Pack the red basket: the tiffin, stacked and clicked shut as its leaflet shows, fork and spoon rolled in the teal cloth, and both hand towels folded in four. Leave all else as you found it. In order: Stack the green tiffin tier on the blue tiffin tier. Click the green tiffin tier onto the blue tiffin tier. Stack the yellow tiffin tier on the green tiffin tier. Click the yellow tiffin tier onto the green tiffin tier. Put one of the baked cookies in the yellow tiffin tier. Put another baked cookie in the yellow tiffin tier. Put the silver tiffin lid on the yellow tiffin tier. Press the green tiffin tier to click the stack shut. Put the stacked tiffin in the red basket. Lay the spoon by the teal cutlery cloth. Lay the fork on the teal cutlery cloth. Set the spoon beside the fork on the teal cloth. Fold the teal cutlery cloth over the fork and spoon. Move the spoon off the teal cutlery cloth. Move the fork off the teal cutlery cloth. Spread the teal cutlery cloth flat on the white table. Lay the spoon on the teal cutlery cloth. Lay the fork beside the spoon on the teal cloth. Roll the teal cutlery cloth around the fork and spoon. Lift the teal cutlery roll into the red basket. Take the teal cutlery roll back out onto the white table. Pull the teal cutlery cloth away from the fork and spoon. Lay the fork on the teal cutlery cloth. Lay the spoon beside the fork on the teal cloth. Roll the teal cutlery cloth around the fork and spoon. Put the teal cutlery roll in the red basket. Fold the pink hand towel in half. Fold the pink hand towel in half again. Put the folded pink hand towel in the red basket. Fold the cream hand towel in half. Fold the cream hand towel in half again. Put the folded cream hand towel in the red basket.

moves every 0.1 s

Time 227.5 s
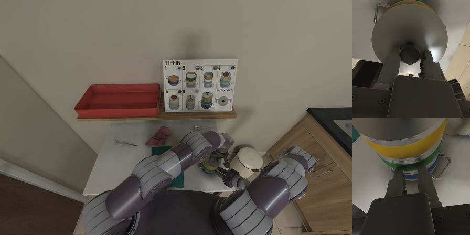C548 R568718330447558562576501565021e613617303 L561696339498600502600502503033e517598305 E500548

R498499501500500500492
hold
R497499500500500500494
hold
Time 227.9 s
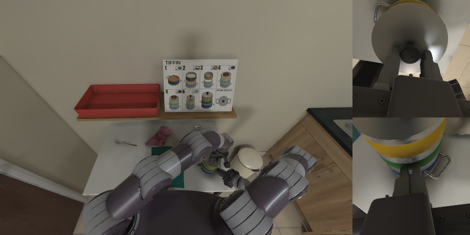C548 R568718330448559562577501564006e613617303 L561696339498600502600502503033e517598305 E500548

R498500501501499500524 L501500498500500499505
R499499500 L501499498499500499500
R501499497501499501540 L500498499499501498506
R503499494501499501530 L500497499499501498500
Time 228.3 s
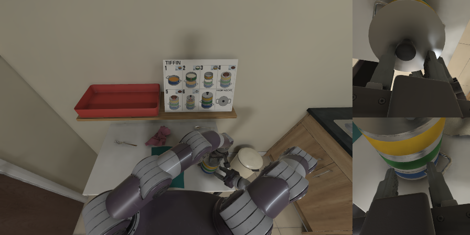C548 R569718330446558562576500565059e614617302 L561696338500600501600500502044e517598305 E500548

R503499494 L500496499498501498500
hold
R500499498
L499498499
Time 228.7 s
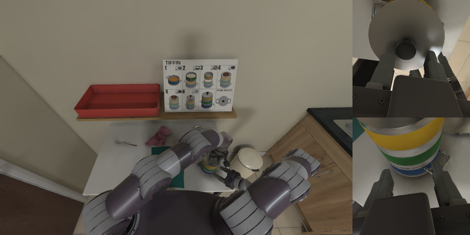C548 R569718329446557562575500566060e615618300 L562696338501600499600499501044e516597306 E500548

hold
hold
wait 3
R498498498
hold
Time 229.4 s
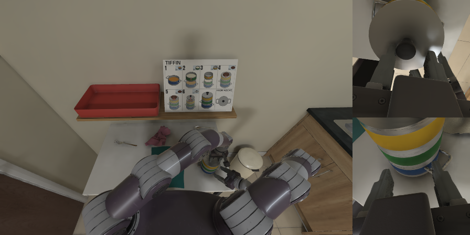C548 R569717328446557562575500566060e615618300 L562695338501600499600499501044e516597305 E500548

R499499498
hold
hold
L498500501500500500497
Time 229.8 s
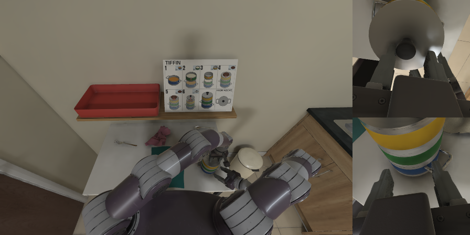C548 R569717328446557562575500566060e615618300 L562695338501600499600499501044e516597305 E500548

L497500503
L496500504501500500495
L496500504
L496500504
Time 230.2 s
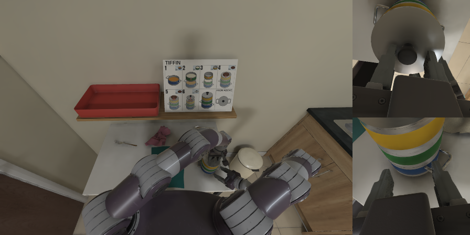C548 R569717328446557562575500566060e615618300 L560696340501600500600499501043e516598306 E500548

L496500504
L496500504500500501495
L496499504
L497499502
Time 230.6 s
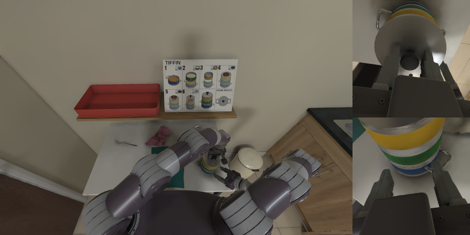C548 R569717328446557562575500566060e615618300 L559696342500600500600500501034e515599307 E500548

hold
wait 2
L499500499
L499501499
L499502499
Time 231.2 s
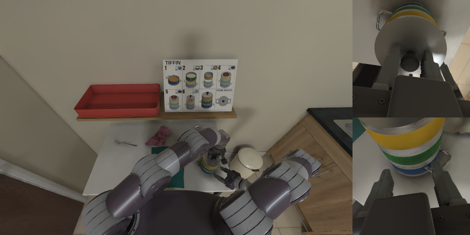C548 R569717328446557562575500566060e615618300 L559697342500600500600500501034e515599308 E500548

L499502499
L499503499
L499502499
hold
hold
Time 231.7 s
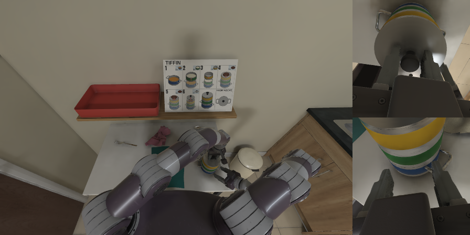C548 R569717328446557562575500566060e615618300 L560697343500600500600500501034e515599308 E500548

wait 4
L498504499
hold
L498505499
hold
hold
L498506498
hold
hold
L498506499500500500500
hold
hold
hold
L497508498
L497509498
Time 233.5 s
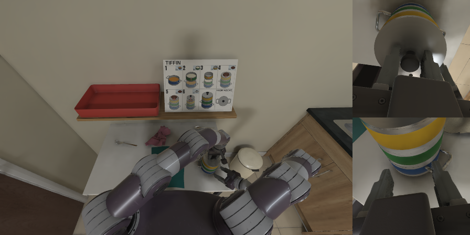C548 R569717328446557562575500566060e615618301 L560697343500600500600500501034e515600308 E500548

hold
L497509499
hold
L497510499
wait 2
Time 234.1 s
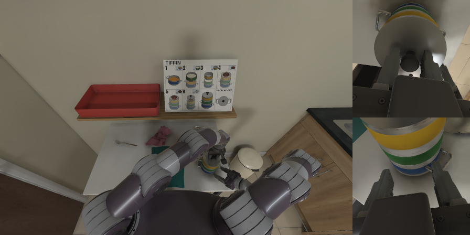C548 R570717329446557562575500566060e616618301 L560697343501600501600499501034e516600309 E500548

hold
hold
hold
hold
L496512498
L496513498
L496514498
L496515498
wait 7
L498504500
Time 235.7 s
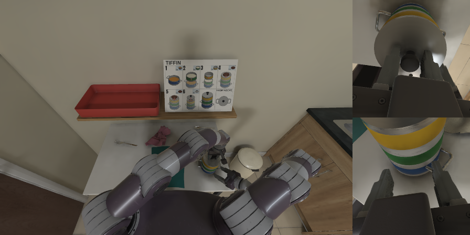C548 R570717329446557562575500566060e616618301 L560697344500600501600499501034e516600309 E500548

L497507499
L498506499
L498503498
L499501499
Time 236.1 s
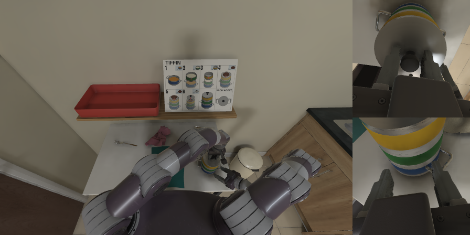C548 R569717328446557562575500566060e615618300 L559697343500600500600500501034e515600308 E500548

L499498499
hold
hold
hold
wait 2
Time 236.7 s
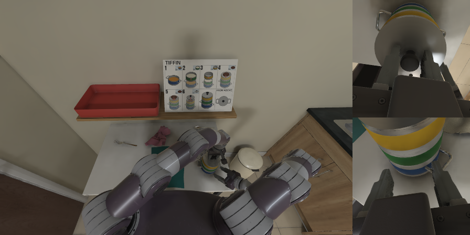C548 R569717328446557562575500566060e615617300 L559697343500600500600500501034e515599308 E500548

L500499499500500500466
hold
L499499499
hold
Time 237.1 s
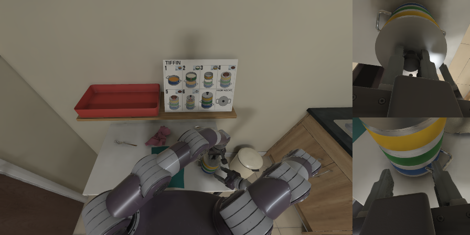C548 R569717328446557562575500566060e615618300 L560697343500600500600500501025e515599308 E500548

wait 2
L499501499
L498503499
L498506498
L498509498
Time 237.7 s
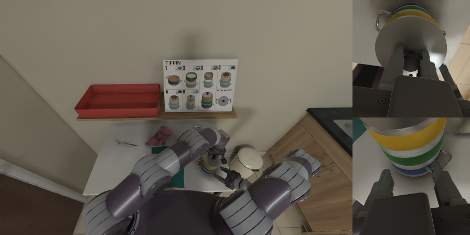C548 R569717328446557562575500566060e615618300 L560697343501600500600499501025e515600308 E500548

L498511498
L497513498
hold
hold
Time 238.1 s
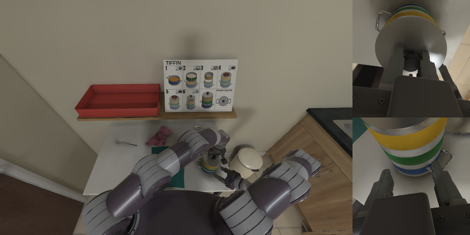C548 R570717329446557562575500566060e616618301 L560697344501600501600499501025e516600309 E500548

L496514498
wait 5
R498499504500500500506
R497499507500500500512
R496499508
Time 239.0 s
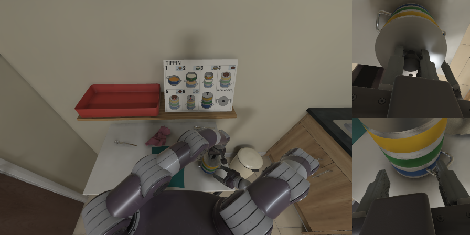C548 R569717330446557562575500566072e615618303 L560697344501600501600499501025e516600309 E500548

R496499508500500500506
R496499507
R497499507500501500506
R497499506
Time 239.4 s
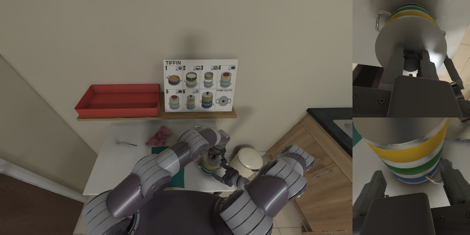C548 R568717333446557562576500565084e613617306 L560697344501600501600499501025e516600309 E500548

R497499505
R497500504
R497500504
R497500504
